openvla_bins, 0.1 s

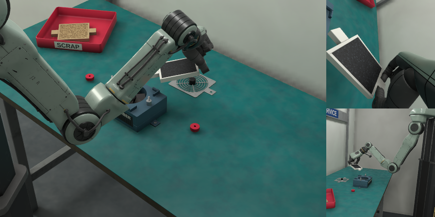R 124 -127 1493, 50 62 60, -11 -64 76, 6, tips 22 38 129, 24 73 131, 8 54 75, -14 52 67. Base. Camera 992, 1 -78 -63

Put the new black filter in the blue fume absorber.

116 125 129 128 117 119 0 128 128 128 128 128 128 128 128 128 128 128 128 128 128 128
